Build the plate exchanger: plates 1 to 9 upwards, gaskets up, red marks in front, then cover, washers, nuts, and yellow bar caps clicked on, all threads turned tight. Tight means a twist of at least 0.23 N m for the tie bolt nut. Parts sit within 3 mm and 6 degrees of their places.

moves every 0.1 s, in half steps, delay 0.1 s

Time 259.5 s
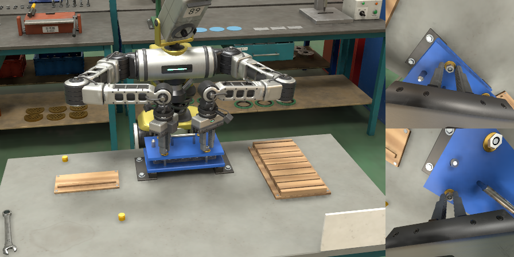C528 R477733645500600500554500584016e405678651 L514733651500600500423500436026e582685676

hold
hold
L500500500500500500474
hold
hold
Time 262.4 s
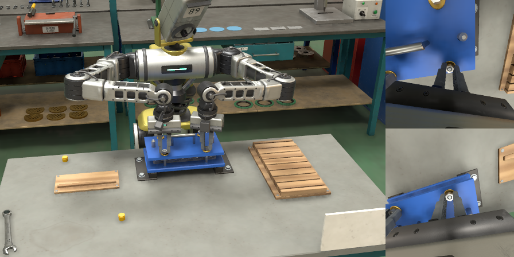C528 R477733645500600500400500502016e405673651 L514733651500600500594500467016e581684676

hold
hold
hold
R500500500500476500500 L500500500500474500500
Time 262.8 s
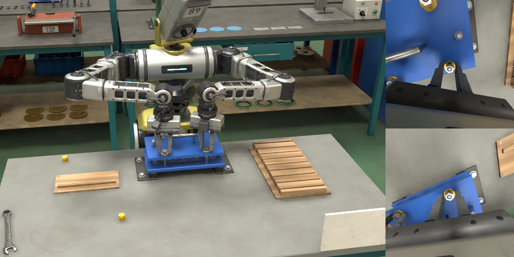C528 R477733646500600500400500504026e405673651 L514733651500600500594500466026e581684676

R500500500500430500500 L500500500500430500500
R500500500500398500500 L500500500500398500500e500494500
R501500498500388500500 L500500500500388500500
R501500498500386500500 L500500500500386500500
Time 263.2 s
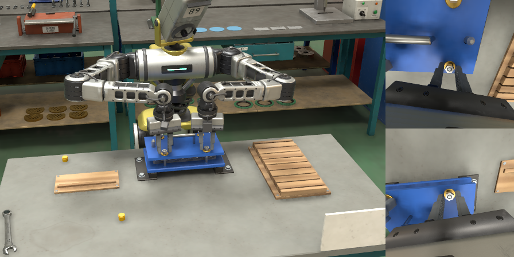C528 R477733646500600500412500452026e405675651 L514733651500600500598500519026e581684676

R500500500500386500500e500502500 L500500500500386500500
R500500500500386500500 L500500500500386500500
R500500500500386500500 L500500500500386500500
R500500500500386500500e500502500 L500500500500386500500
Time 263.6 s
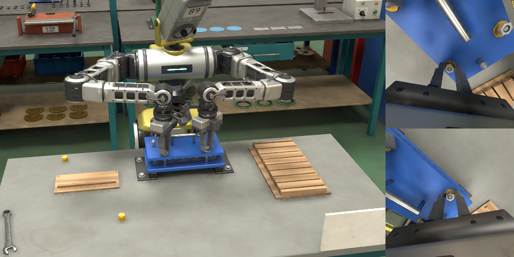C528 R477733646500600500466500406026e405675651 L514733651500600500561500579026e582684676

R500500500500386500500 L500500500500386500500e500494500
R500500500500384500500 L500500500500386500500
R500500500500384500500 L500500500500386500500
R500500500500386500500 L500500500500384500500
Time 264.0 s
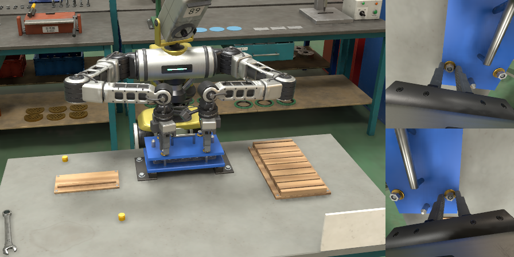C528 R477733646500600500548500412026e405676651 L514733651500600500482500598026e582684676

R500500500500386500500e500502500 L500500500500384500500
R500500500500386500500 L500500500500386500500
R500500500500386500500 L500500500502386501500e502498501
R500500500500386500500 L500500500502386501500
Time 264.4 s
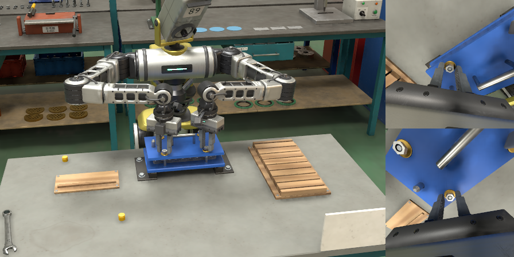C528 R477733646500600500599500487026e405678651 L514733651500600499410500543026e582685676

R500500500498386499500e502496501 L500500500500386500500
R500500500500386500500 L500500500500386500500
R500500500500386500500 L500500500500386500500e500496500
R502500501500410500500 L500500500500410500500
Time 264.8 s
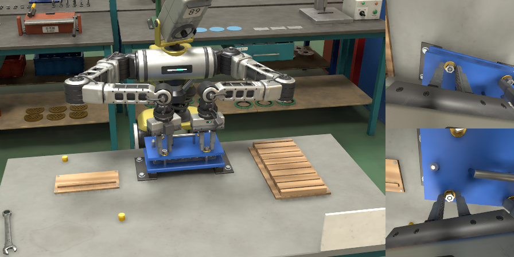C528 R477733646500600500583500557026e405677651 L514733651500600500404500471026e581685676

R500500500500454500500 L500500500500456500500
L500500500500488500500
hold
hold
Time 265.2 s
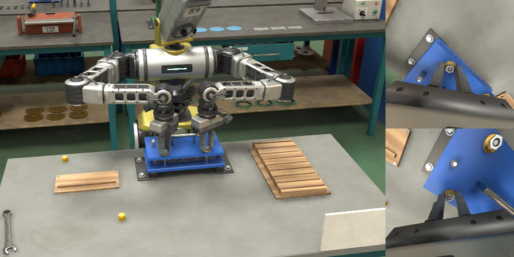C528 R477733646500600500553500585026e405678651 L514733651500600500424500436026e581684676

R500500500500502500474 L500500500500502500474
hold
R501500503501500498500 L500500500500500500500
hold
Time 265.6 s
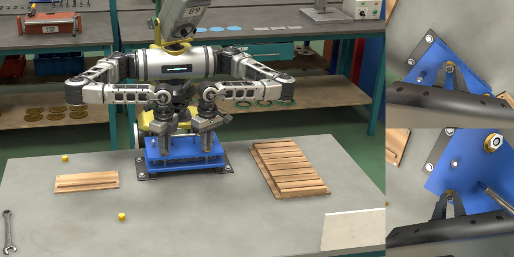C528 R477733645500600500553500584016e405678651 L514733651500600500423500436016e581684676

R502500501500506500500 L499500502500508500500
R502500501500546500500 L499500502500546500500
R502500501500588500500 L499500502500588500500
R502500501500610500500 L499500502500610500500
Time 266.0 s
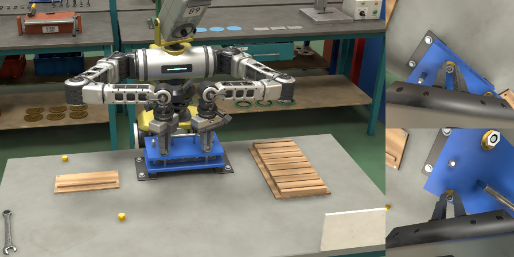C528 R477733645500600500564500577016e405678651 L514733651500600500416500447016e581685676

R502500501500614500500e500494500 L499500502500614500500
R500500500500614500500 L501500503500614500500
R500500500500614500500 L501500503500616500500e500492500
R500500500500616500500 L501500503500616500500
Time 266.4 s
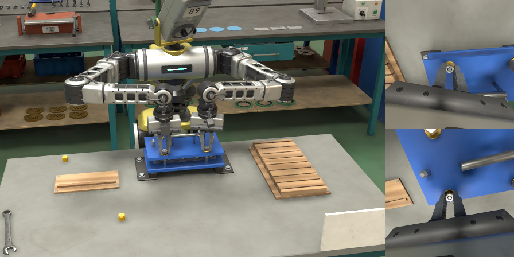C528 R477733646500600500600500506016e405677651 L514733651500600500403500525016e581685676

R500500500500616500500e500496500 L501500503500614500500
R500500500500614500500 L502500501500614500500
R499500502500614500500 L502500501500614500500
R499500502500614500500e497492501 L502500501500614500500
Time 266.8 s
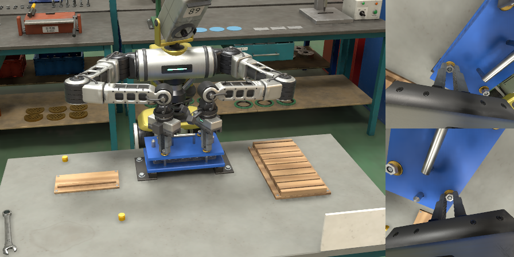C528 R477733646500600500571500430016e405677651 L514733651499600500454500589016e582684676

R499500502500614500500 L502500501500614500500
R499500502500614500500 L502500501498614499500
R499500502500614500500 L502500501498614499500e498492499
R499500502500614500500 L502500501500614500500
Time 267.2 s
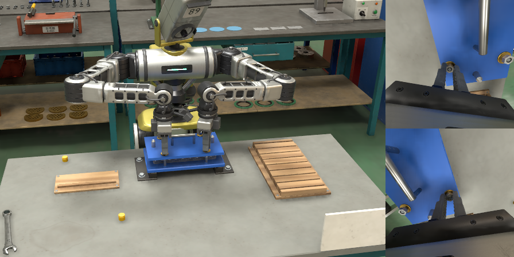C528 R477733645500600500495500400016e405676651 L514733651500600500535500594016e581685676

R499500502500614500500e497490501 L502500501500614500500
R499500502500614500500 L502500501500614500500
R499500504500614500500 L502500501500616500500
R499500504500614500500 L502500501500616500500
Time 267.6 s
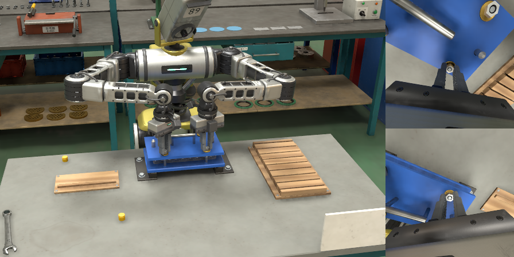C528 R477733645500600500423500437016e405675651 L514733651500600501593500537016e581684676

R499500504502608501500 L500500500500606500500
R499500504502568501500e500494500 L500500500500568500500e503492499
R501500504500526500500
hold
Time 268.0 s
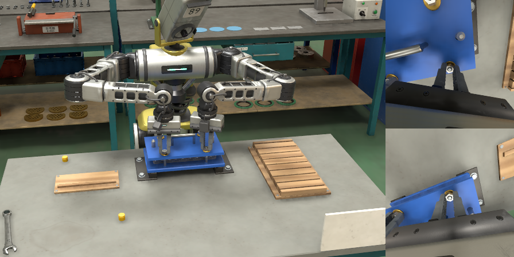C528 R477733645500600500400500502016e405674651 L514733651500600500595500467016e581684676

hold
R501500504502498501510 L500500500500500500510
hold
R500500500
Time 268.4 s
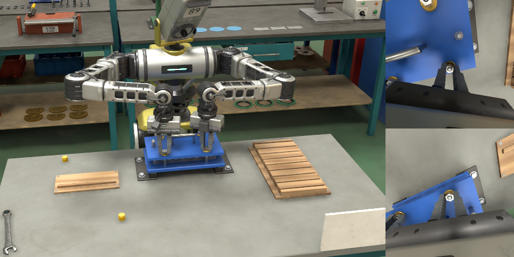C528 R477733646500600500400500505026e405674651 L514733651500600500594500466026e581683676

hold
R500500500501492498500 L500500500500492500500
R500500500501454498500 L500500500500454500500
R500500500500410500500 L500500500500412500500
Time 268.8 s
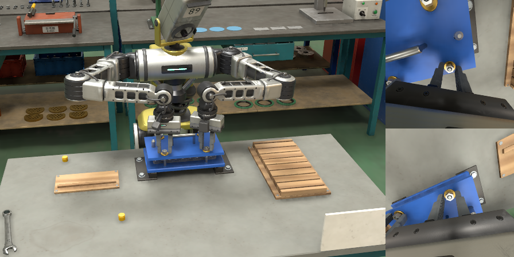C528 R477733646500600500400500502026e405674651 L514733651500600500595500468026e581683676

R500500500498390499500e500502500 L500500500500390500500
R500500500500386500500 L500500500500386500500
R500500500500386500500 L500500500500386500500
R500500500500386500500 L500500500500386500500
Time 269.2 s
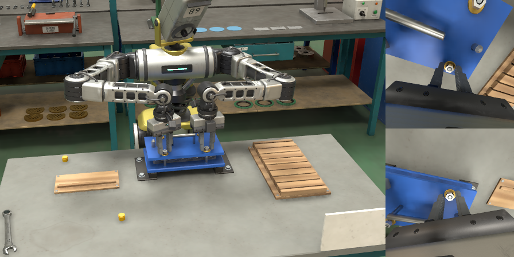C528 R477733646500600500424500435026e405675651 L514733651500600501592500538026e581684676

R500500500500386500500e500498500 L500500500500386500500e500498500
R500500500500386500500 L500500500500386500500
R500500500498386499500 L500500500500386500500
R500500500500386500500 L500500500500384500500
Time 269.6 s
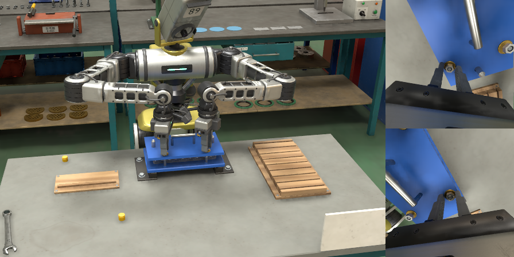C528 R477733646500600500497500400026e405676651 L514733651500600500534500594026e582684676

R500500500500386500500 L500500500500384500500e500496500
R500500500500384500500e500500500 L500500500500386500500
R500500500500384500500 L500500500500386500500
R500500500500386500500 L500500500500386500500
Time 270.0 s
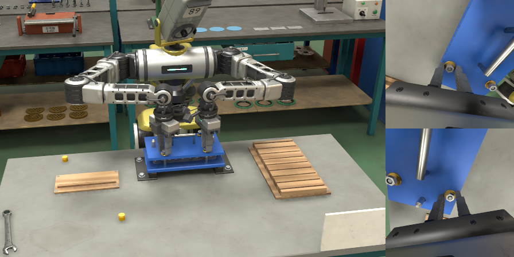C528 R477733646500600500573500431026e405677651 L514733651500600500452500588026e582684676

R500502500500386500500e500502500 L500500500500386500500
R500500500498386499500 L500500500502386501500
R500498500498386499500 L500500500502386501500
R500500500500386500500 L500500500500386500500e502498501
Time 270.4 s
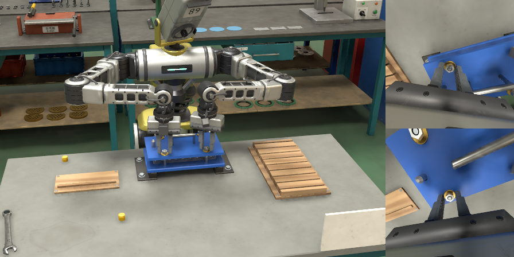C528 R477733646500600500600500508026e405677651 L514733651500600500403500523026e582685676

R500500500500386500500 L500500500500386500500
R500500500500394500500e500500500 L500500500500394500500
R500500500500432500500 L500500500500432500500
R500500500500474500500 L500500500500474500500
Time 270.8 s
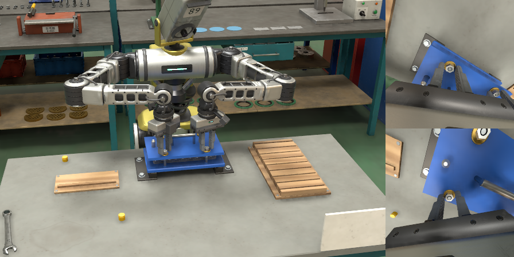C528 R477733646500600500557500582026e405678651 L514733651500600500420500440026e581685676

hold
hold
R500500500500500500474 L500500500500500500474
hold
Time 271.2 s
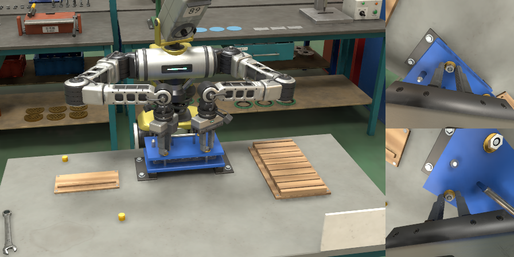C528 R477733646500600500553500585021e405678651 L514733651500600500423500436026e581685676

hold
hold
R501500503500508500500 L500500500500508500500
R501500503500548500500 L500500500500548500500
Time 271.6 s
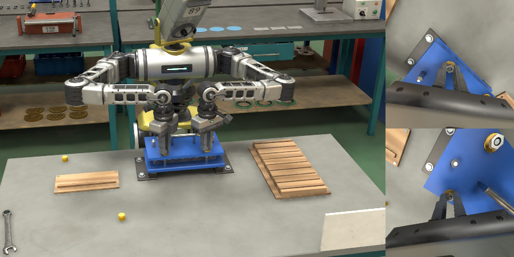C528 R477733645500600500553500585016e405678651 L514733651500600500423500436016e581685676

R501500503500588500500 L500500500500588500500
R501500503500610500500e500494500 L500500500500610500500
R501500503501614498500 L502500501500614500500
R501500503501616498500 L502500501500614500500e502494501
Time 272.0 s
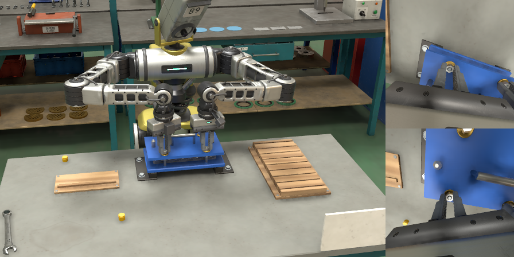C528 R477733645500600499589500546016e405678651 L514733651500600500401500484016e581685676

R499500502500616500500 L500500500500614500500
R499500502502616501500e500496500 L500500500500614500500
R499500502502616501500 L500500500500614500500
R499500502500616500500 L502500501500614500500
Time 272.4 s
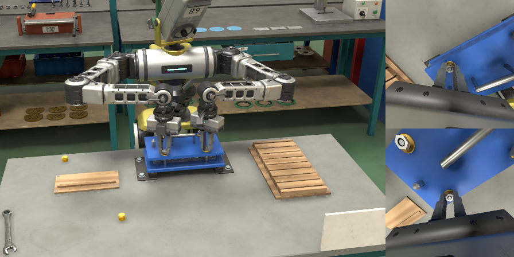C528 R477733645500600500589500455016e405677651 L514733651500600500429500570016e581685676

R499500502500616500500e500496500 L502500501500614500500
R499500502500614500500 L502500501500614500500
R499500502500614500500e497490501 L502500501500614500500
R499500502501616498500 L500500500500614500500e504496501
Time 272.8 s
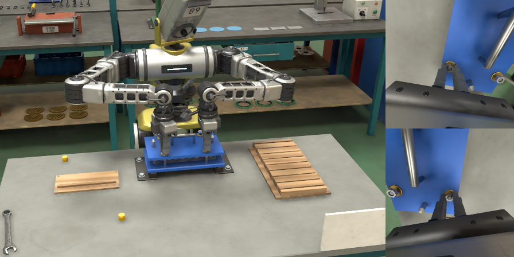C528 R477733645500600500537500407016e405677651 L514733651500600500494500600016e581685676

R499500502501616498500 L502500501500614500500
R499500502500616500500 L500500500500614500500
R499500502502616501500 L502500501500614500500
R499500502502616501500 L502500501500616500500
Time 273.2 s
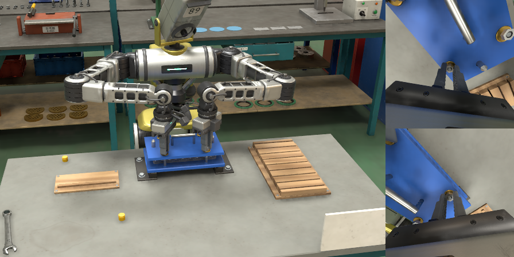C528 R477733645500600499456500410016e405675651 L514733651500600500570500571016e581684676

R499500502502616501500e499490502 L502500501500616500500e501496503
R499500502500616500500 L502500501500614500500
R499500504500608500500 L502500501500606500500
R499500502501568498500 L502500501500568500500
